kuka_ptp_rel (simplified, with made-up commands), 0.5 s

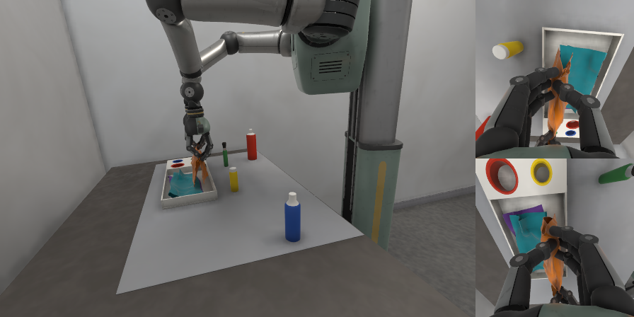R joints 101 21 -120 91 -64 10 -43, 550 -125 153, -1 -1 -100, -92 -39 1, 0, tips 0 -5 143, 23 1 144, 0 12 148, -23 3 145. L joints 101 11 -118 100 -63 6 20, 480 34 150, 0 1 -100, 92 39 0, 0, tips 0 5 143, 23 -3 144, 0 -12 147, -23 -5 145. Torso joints 763. Base. Camera 184 838 394, 18 -94 -30, -98 -17 -8

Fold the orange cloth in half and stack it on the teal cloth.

R: PTP_REL {A1 -5.36, A2 -3.65, A3 -1.68, A4 -7.97, A5 3.11, A6 -1.00, A7 -3.08}
R: GRIP(0.1)
L: PTP_REL {A1 -5.55, A2 -1.26, A3 -3.30, A4 -7.25, A5 3.41, A6 -2.32, A7 -5.20}
L: SET_thumb({thumb_x 0.0, thumb_y -1.2, thumb_z -0.4})
L: SET_index({index_x 0.0, index_y 1.3, index_z -0.4})
